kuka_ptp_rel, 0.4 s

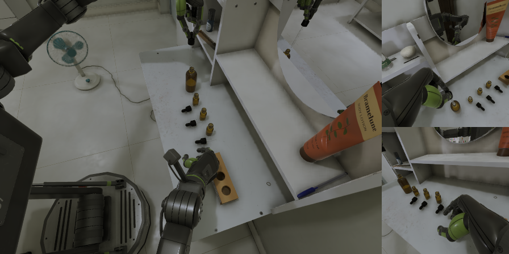R joints 71 32 -83 100 -118 37 -110, 500 55 55, -19 64 -74, 96 29 0, 17, tips 15 24 124, 15 69 125, 6 43 74, -10 40 66, -22 39 60. L joints 85 67 -57 84 93 -76 19, 543 369 248, 1 -35 -94, -100 6 -4, 0, tips 15 -40 123, 16 -55 125, 7 -45 63, -10 -43 56, -22 -41 51. Torso joints 280. Base. Camera 428 -161 594, 13 50 -86, 98 -19 4

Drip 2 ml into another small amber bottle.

L: PTP_REL {A1 0.08, A2 -0.30, A3 -0.16, A4 -0.29, A5 -0.33, A6 -0.12, A7 0.24}
